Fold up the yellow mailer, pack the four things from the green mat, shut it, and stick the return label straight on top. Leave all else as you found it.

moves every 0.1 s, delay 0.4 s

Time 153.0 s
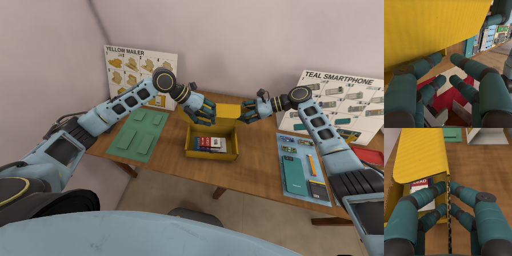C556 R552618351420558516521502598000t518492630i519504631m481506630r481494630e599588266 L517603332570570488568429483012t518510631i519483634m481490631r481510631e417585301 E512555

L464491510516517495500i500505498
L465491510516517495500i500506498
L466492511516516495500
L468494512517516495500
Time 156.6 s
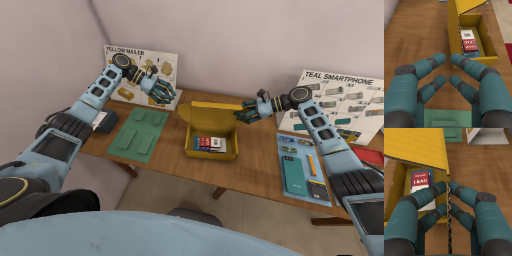C556 R552619351420557516521502598000t519492630i519504631m481506630r481493630e599588266 L477608366580557482480497402005t518510631i519489631m481490631r481510631e415582302 E512555

R513497497t500492500i500509499m500508500r500493500 L513511477501493500500
R521496496t500492500i500510499m500508500r500492500 L515512474501492499500
R525496495t500496500i500507500r500495501 L518513477501494499500
R525498495i500503500m500503500 L521514483
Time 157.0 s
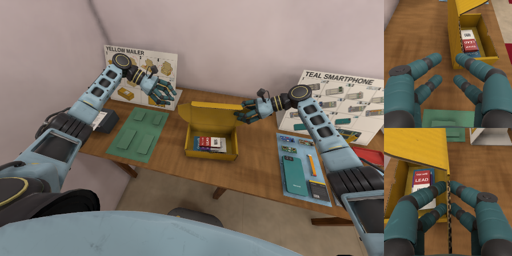C556 R552618351419558513517502599000t519492631i519507631m481507631r481492630e598587268 L477608366580557482480497402018t518518631i519484631m481483632r481516631e414582302 E512555

R518499497 L522515491
L520514495
L514510497
hold
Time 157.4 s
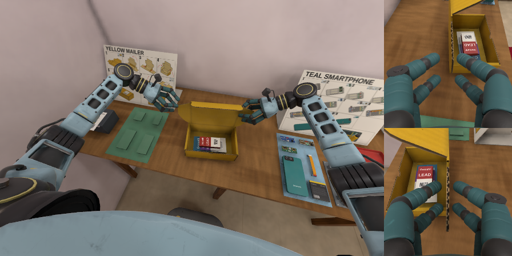C556 R556618350419558508511502599015t519484631i519515631m481514631r481485630e598585268 L481612360581558489488498401022t518519631i519481631m481481632r481519631e408587293 E512555

hold
hold
hold
hold
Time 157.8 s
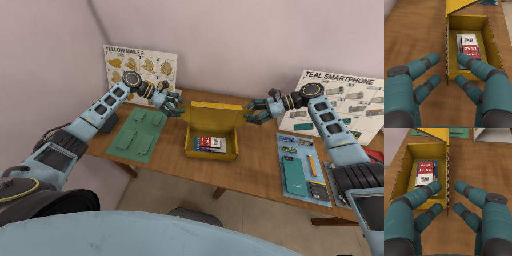C556 R562618349419558508511502599016t519484631i519516631m481516631r481484631e599584268 L488617357581557490489498401022t518519631i519481631m481481632r481519631e410590293 E512555

hold
hold
L499499498
hold
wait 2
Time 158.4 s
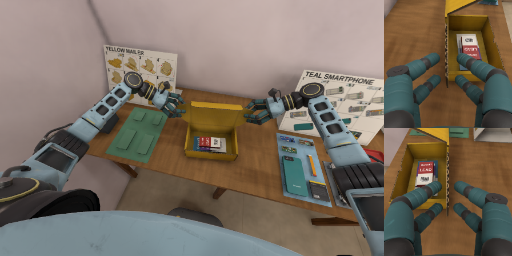C556 R562618349419558508511502599016t519484631i519516631m481516631r481484631e599584268 L489618357581557490489498401022t518519631i519481631m481481632r481519631e410590293 E512555

Rt500504500i500496500m500496500r500505500 Lt500495500i500506500m500506500r500494500
hold
Rt500504500i500496500m500496500r500505500 Lt500495500m500506500r500494500
Rt500504500i500496500m500495500r500506500 Lt500495500i500506500m500506500r500494500
Rt500504500i500496500r500505500 Lt500495500i500506500m500506500r500494500
Rt500504500i500496500m500496500r500505500 Lt500495500i500506500m500506500r500494500
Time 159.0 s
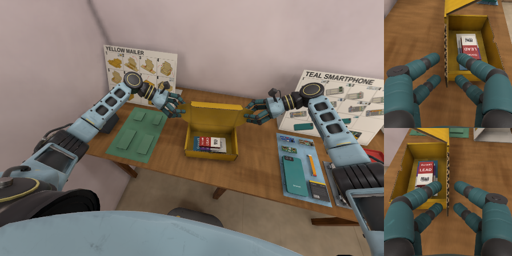C556 R562618349419558508511502599016t519484631i519516631m481516631r481484631e599584268 L489617356581557490489498401022t518519631i519481631m481481632r481519631e410590293 E512555

Rt500504500i500496500m500495500r500505499 Lt500495500i500506500m500506500r500494500
Rt500502500i500496500r500501499 Lt500495500i500501499m500505499
Rt500499500i500496500m500501500 Lt500495500i500500499m500501499r500499499
Rt500505498i500493497m500492496r500509496 Lt500496497i500510495m500510495r500490495
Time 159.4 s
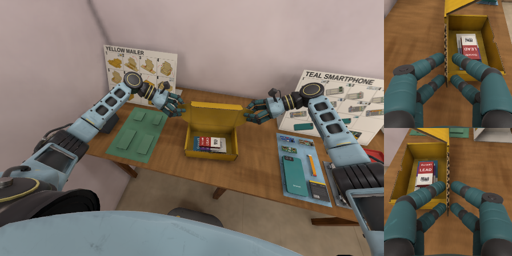C556 R562618349419558508511502599005t519490631i519511631m481510631r481491631e599584268 L489617356581557490489498401007t518512631i519489631m481489632r481511631e410590293 E512555

Rt500511495i500486493m500484492r500518492 L500500499t500491495i500520491m500519490r500482490
Rt500516492i500480488m500478488r500524487 Lt500488492i500525486m500525485r500476486
L499499499500499500500i500523488m500524487r500477487
R499499496500505500500t500514493 L499499497500495500500m500523487
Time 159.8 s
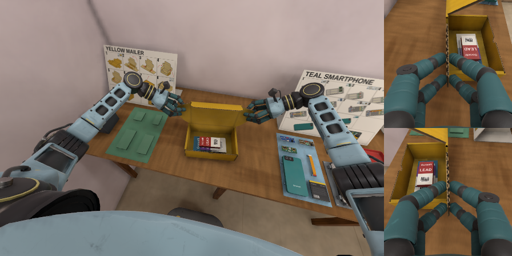C556 R562618349419558508511502599001t519491631i519508631m481508632r481491631e599584268 L489617357581557490489498401001t518507632i519490632m481492632r481508632e410590293 E512555

R498499493500511500500t500513493 L498499495500491500500
R497499489500517500500e521513466 L498499493500486500500i500521488e481499485
R496499487500521500500 L498499492500482500500
R495499486500524500500 L498499492500480500500
